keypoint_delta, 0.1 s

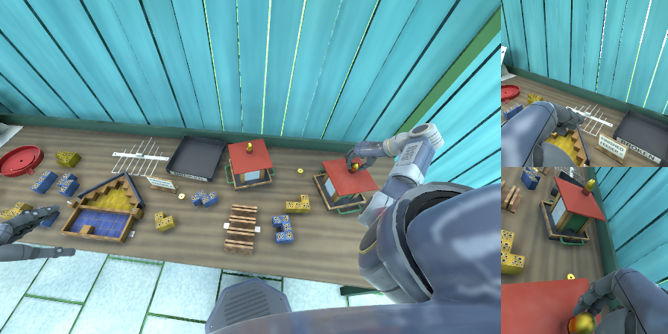R 411 635 455, 0 100 0, -86 0 52, 17, tips 15 30 124, 24 62 125, 6 63 126, -10 40 63, -21 39 57. L -429 445 143, 45 73 51, 63 14 -76, 96, tips 15 12 123, 21 -106 124, 4 -106 125, -13 -107 122, -28 -104 102. Base. Head -18 54. Camera 1653, 0 81 58, 100 0 0

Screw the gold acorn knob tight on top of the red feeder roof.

R499500500483500502519500499t501511497i499495499m500495498r500500498l500501498 L500500500499500500499500500 B500500500 E501500
